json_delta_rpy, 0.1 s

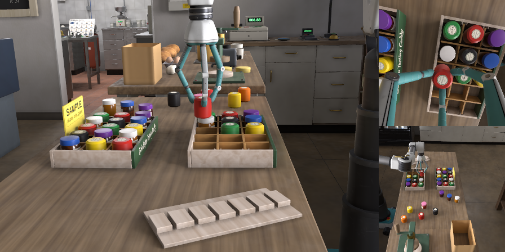R 480 139 120, 0 -1 -100, -97 26 0, 40, tips 0 -25 198, 23 13 199, -22 14 199. Base. Camera 332 1199 351, 16 -95 -27, -99 -16 -3

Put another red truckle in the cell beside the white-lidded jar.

{"arm": {"position": {"x": -0.3, "y": 0.8, "z": 0.3}, "rotation": {"roll": 0.4, "pitch": 0.0, "yaw": 0.2}, "grip": 0.15}}
